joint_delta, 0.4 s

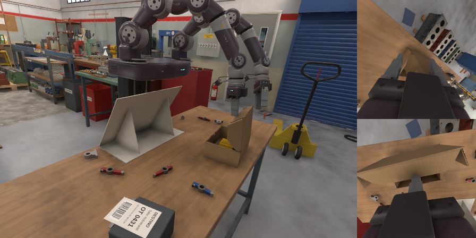R joints -25 40 32 73 -6 28 27, 495 7 203, 13 1 -99, 6 -100 0, 0. L joints 12 38 40 65 47 34 -21, 560 205 212, 26 -36 -90, 44 -78 44, 70. Torso joints 847. Base. Camera 740 -795 463, -52 77 -36, 81 58 7

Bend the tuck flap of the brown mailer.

R572385550625500437430532 L500503498498499502502500 B500500500
